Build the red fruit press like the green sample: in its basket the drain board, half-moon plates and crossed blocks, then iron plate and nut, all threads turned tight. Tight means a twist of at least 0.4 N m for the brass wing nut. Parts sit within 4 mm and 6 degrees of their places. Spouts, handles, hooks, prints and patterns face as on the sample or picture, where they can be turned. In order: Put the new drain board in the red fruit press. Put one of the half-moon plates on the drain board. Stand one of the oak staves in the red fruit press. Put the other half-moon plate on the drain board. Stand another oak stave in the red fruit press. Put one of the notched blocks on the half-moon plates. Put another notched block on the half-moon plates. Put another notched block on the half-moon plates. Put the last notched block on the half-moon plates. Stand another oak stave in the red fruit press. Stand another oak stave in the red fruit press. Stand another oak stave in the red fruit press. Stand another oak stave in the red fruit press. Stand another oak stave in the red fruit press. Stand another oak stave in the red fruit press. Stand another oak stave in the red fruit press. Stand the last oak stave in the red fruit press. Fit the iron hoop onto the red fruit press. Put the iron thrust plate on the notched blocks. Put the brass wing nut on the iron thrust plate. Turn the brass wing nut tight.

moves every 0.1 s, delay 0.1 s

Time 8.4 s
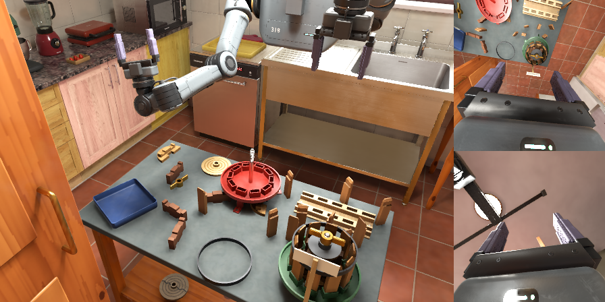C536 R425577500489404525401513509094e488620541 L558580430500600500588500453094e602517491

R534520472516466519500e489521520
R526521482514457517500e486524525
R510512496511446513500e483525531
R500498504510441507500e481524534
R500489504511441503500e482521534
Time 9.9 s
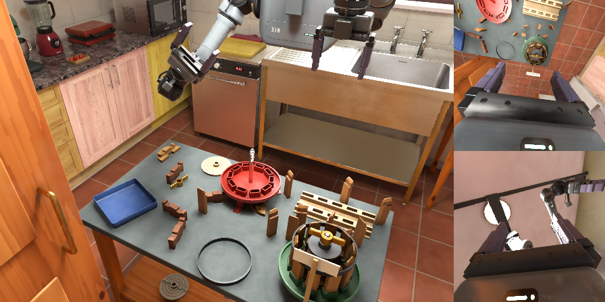C536 R480571473555424467568564465094e457635579 L558580430500600500588500453094e602517491

R536482487514504533500e464451491
R526493491513507534500e467451495
R516502495511509536500e470450499
R504507498510512537500e473448502
R491511501509514536500e477450506
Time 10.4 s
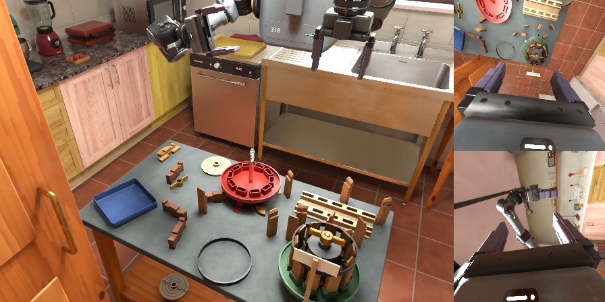C536 R499566467583480448516598488094e439610575 L558580430500600500588500453094e602517491

R481516505508514535500e481454508
R477520509509513533500e484455510
R481526511512511528500e488457509
R491534512515508520500e493465505
R502540513518505511500e497473501
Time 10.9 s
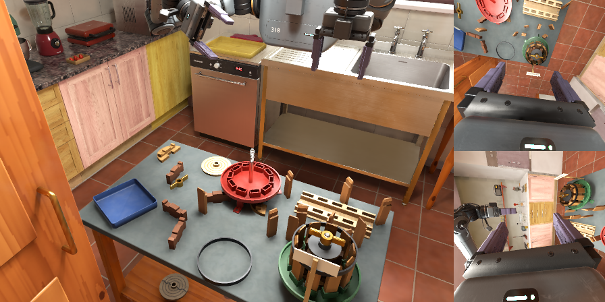C536 R490576470561539431454588510094e429585580 L558580430500600500588500453094e602517491

R506542514519504506500e499477500
R504542515518505505500e498477501
R499541517518506505500e499479501
R495538519517507505500e500479502
R491537520516508505500e500481503
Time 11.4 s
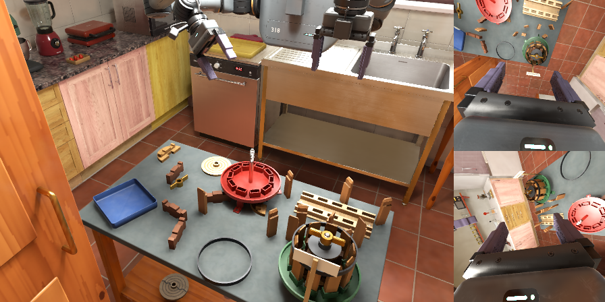C536 R491599478547569445445572543094e428572581 L558580430500600500588500453094e601517491

R488535521516508505500e500482503
R485533522515509504500e500483505
R482530522514510504500e500486505
R481527523513510505500e501485504
R481526523513510505500e501485504
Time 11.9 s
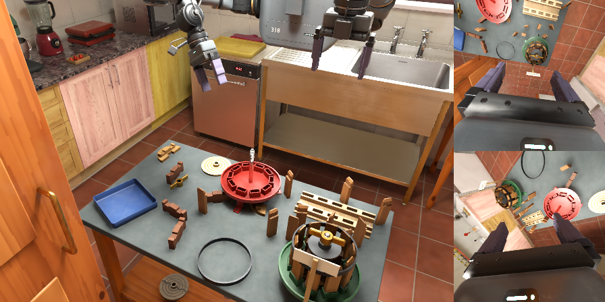C536 R483618490533586460450551570094e428563583 L558580430500600500588500453094e602517491

R479523524512510505500e501486505
R479521524511510505500e501487505
R480518523510510504500e501487506
R480517523509510504500e501489506
R480515523509510504500e500490507
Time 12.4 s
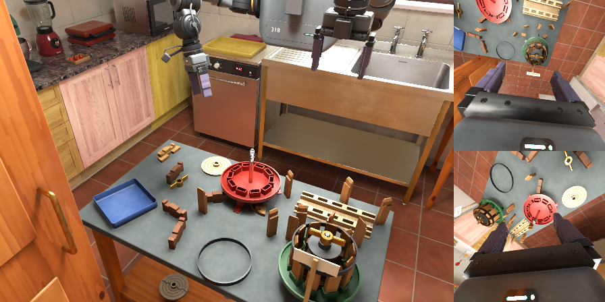C536 R472630503519595475462530587094e429556586 L558580430500600500588500453094e602517491

R481513523508510504500e501490506
R482511522508509504500e501491505
R483510520507508503500e501492505
R485509519506508503500e501492505
R486508518506508503500e501493504
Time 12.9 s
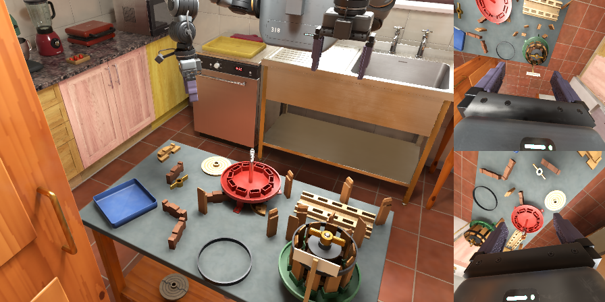C536 R462637515509599487477514596094e429551590 L558580430500600500588500453094e602517491

R488506517505507503500e501494504
R489505515504506503500e501494504
R489505514504506502500e501495503
R491504512504505502500e501496502
R492503510503504502500e501497502
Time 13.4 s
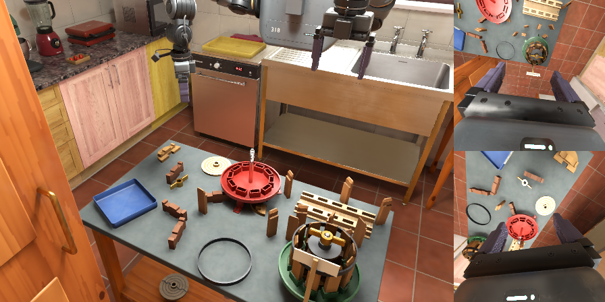C536 R455641524503600496490505599094e429548592 L558580430500600500588500453094e602517491

R494502508502504501500e501497502
R495502507502503501500
R497501505501502501500
R498501503
hold
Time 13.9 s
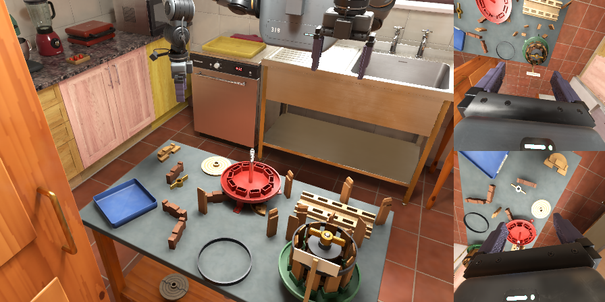C536 R452642528500600500496500600094e429547594 L558580430500600500588500453094e602517491

R500500501501500500500
hold
hold
L501503500500504500500e503497502
L502508501500511500500e507495503
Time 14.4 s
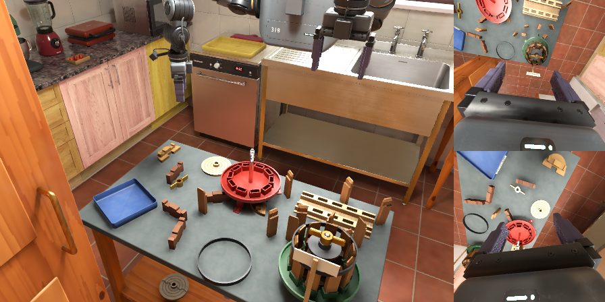C536 R452642529500600500497500600094e429547594 L558580430500600500588500453094e602517491

L504516502500523500500e513496501
L506523502500535500500e519500496
L507528502500541500500
L507529502500543500500e519506492
L507530503500544500500e519511489
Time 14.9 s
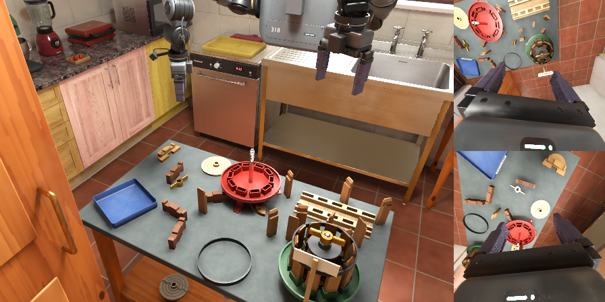C536 R452642529500600500497500600094e429547594 L560590431500600500555500416094e609516490

L507530503500544500500e519514487
L508530502500544500500e518516487
L508530502500544500500e517517487
L507530503500544500500e516518488
L507529503500544500500e514517489
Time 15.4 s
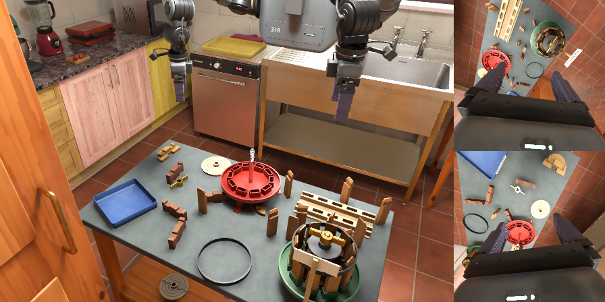C536 R452642529500600500497500600094e429547594 L564607432500600500474500403094e619524484

L508530502500545500500e513518490
L507530502500545501500e513519489
L508530503500544500500e512519490
L508529502500544500500e510519491
L508530502500544500500e509519492
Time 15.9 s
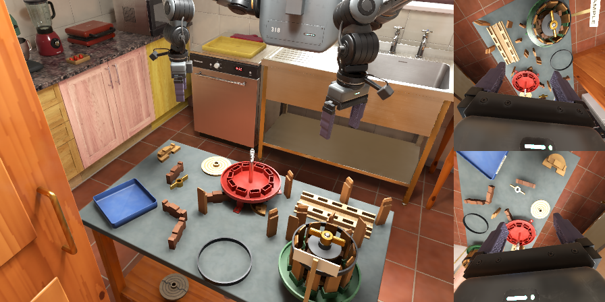C536 R452642529500600500497500600094e429546594 L568623433500600500411500455094e626534478

L507530502500544500500e509520492
L507529503500543500500e509521492
L506526503500539500500e509521493
L505518501500528500500e507516495
L503510501500516500500
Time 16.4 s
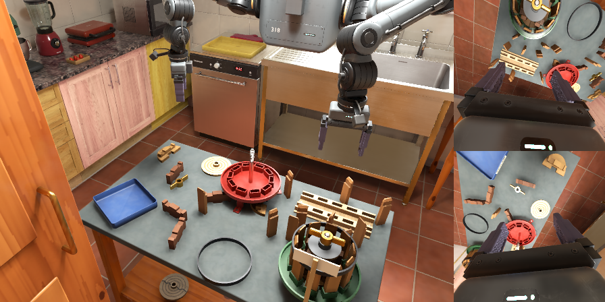C536 R452642529500600500497500600094e429547594 L572639435500600500406500534094e630545473

L501504500
hold
L500500500500500500500
hold
hold
R502506501500499499500
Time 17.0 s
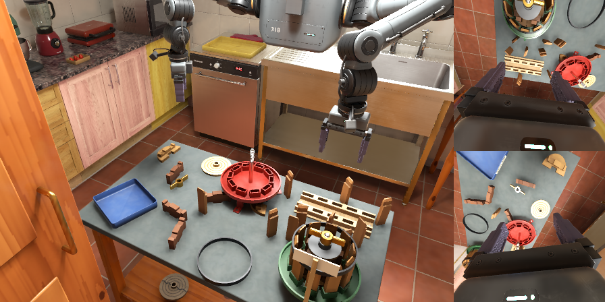C536 R452642529500600500497500600094e429546594 L573642435500600500412500547094e631547473

R506514502500498497500
R513529505500495492500
R519544509501491488460e491535500
R522553511502490486460e490546499
R523556511502490485460e494541495
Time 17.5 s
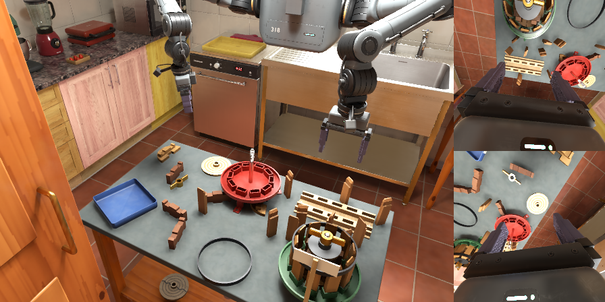C536 R459657532514599502486499599094e427555593 L573642435500600500412500547094e631547473

R524557512502489485500
R524556512503489485469e500539486
R523556512504489485500
R524556513505489485500
R523555513505490486500
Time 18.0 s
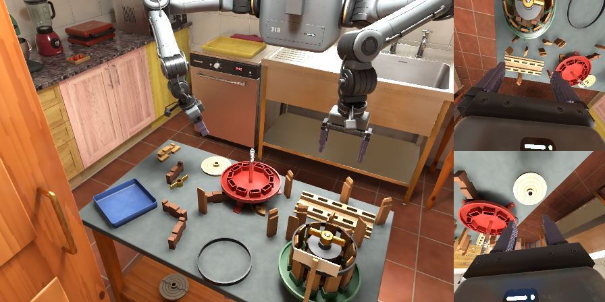C536 R472689538540591515466500594051e426577586 L573642435500600500412500547094e631547473

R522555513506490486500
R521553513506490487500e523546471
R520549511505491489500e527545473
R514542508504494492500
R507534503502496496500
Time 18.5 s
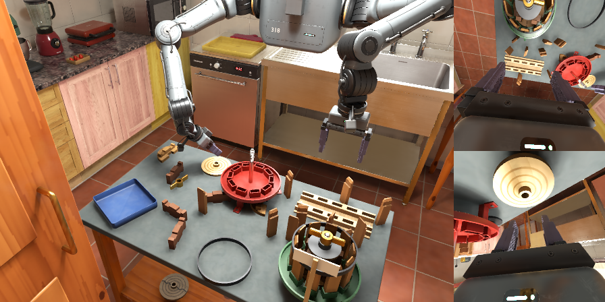C536 R483717545556576533449500586050e438601570 L573642435500600500412500547094e631547473

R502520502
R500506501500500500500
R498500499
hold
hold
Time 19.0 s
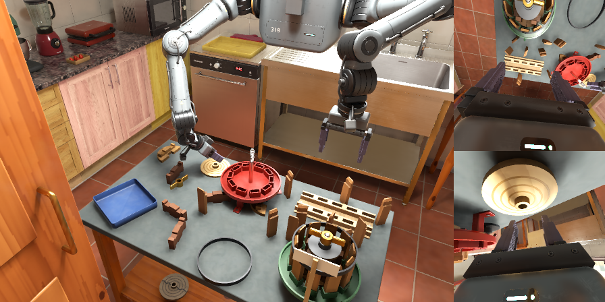C536 R484724545557574535448500585050e444609565 L573642435500600500412500547094e631547473

hold
hold
R499503495
R498507492
R499513493501499500500
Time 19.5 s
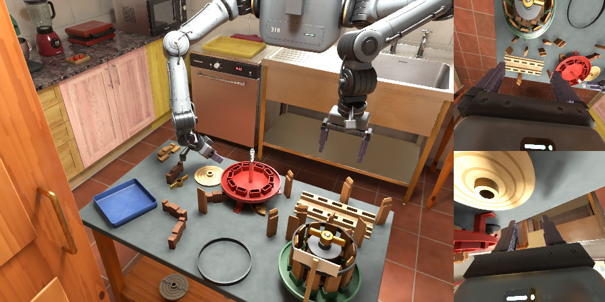C536 R484725544557574535448500585050e445609565 L573642435500600500412500547094e631547473

R500517497
R501516499
R499512500
R499506500
hold
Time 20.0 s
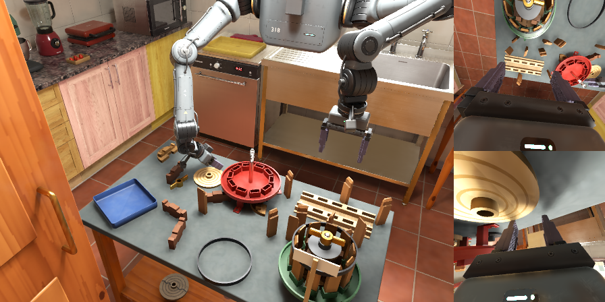C536 R484733543557574536447500585050e452615561 L573642435500600500412500547094e631547473

hold
R500500500499500500460
R500500500499500500460
R499500500500500501460
hold
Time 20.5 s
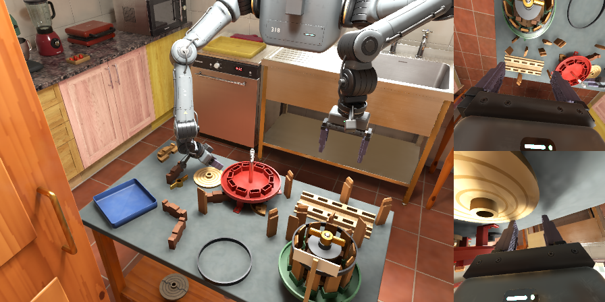C536 R484733543557574535447500585050e452615561 L573642435500600500412500547094e631547473

R500500500
R500500500500500500465
R500500500
hold
hold
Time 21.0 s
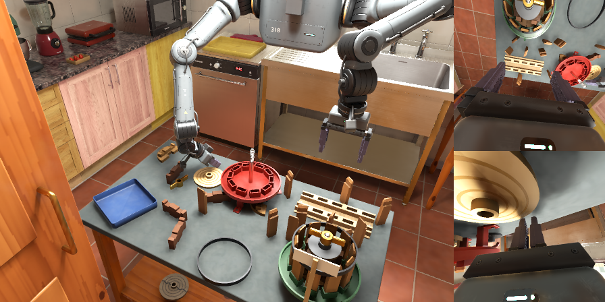C536 R484733543556575536447500585010e452615561 L573642435500600500412500547094e631547473

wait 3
R500500500500500500540
R500500500500500500540
R500500500500500500540
R500500500500500500540
R500500500500500500540
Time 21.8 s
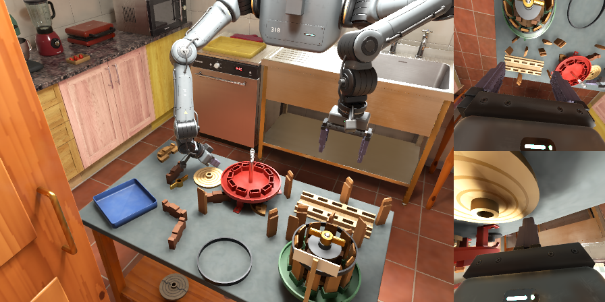C536 R484733543556575536447500585006e452615561 L573642435500600500412500547094e631547473

R500500500500500500537
hold
hold
hold
hold
R500493499500502500500
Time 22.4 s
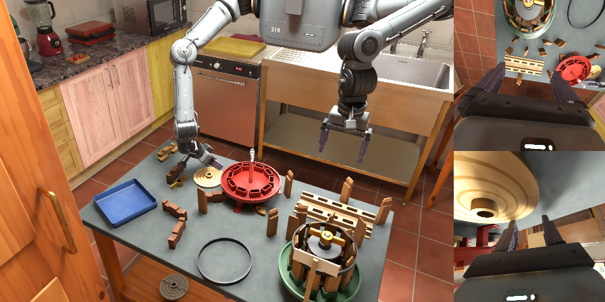C536 R484733543556575536447500585050e452615561 L573642435500600500412500547094e631547473

R500480498500504500500
R499474495500512500500
R499478490500523500500
R498485486500532499500
R497491482500538499500
